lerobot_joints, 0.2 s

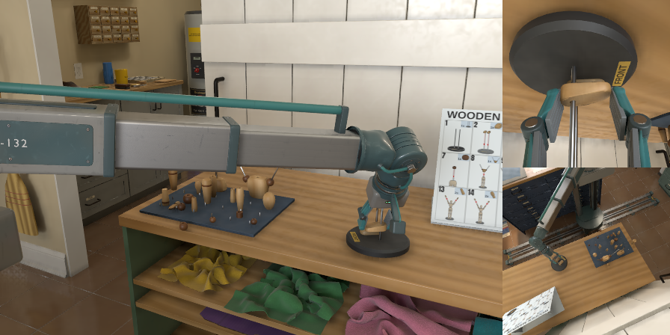R joints 49 83 164 195 32 -78 -83, 692 -551 61, 46 26 -85, -49 87 0, 46. Torso joints 703. Base. Camera -228 -732 474, 84 45 -30, 47 -88 -2
{"j1.pos": 48.6, "j2.pos": 83.1, "j3.pos": 163.8, "j4.pos": 194.8, "j5.pos": 31.8, "j6.pos": -77.9, "j7.pos": -83.5, "grip.pos": 48, "t1.pos": 703.0, "forward.pos": 0.0, "left.pos": 0.0, "turn_left.pos": 0.0}

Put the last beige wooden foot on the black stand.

{"j1.pos": 48.6, "j2.pos": 81.5, "j3.pos": 165.0, "j4.pos": 195.8, "j5.pos": 32.0, "j6.pos": -76.3, "j7.pos": -83.9, "grip.pos": 59, "t1.pos": 703.0, "forward.pos": 0.0, "left.pos": 0.0, "turn_left.pos": 0.0}
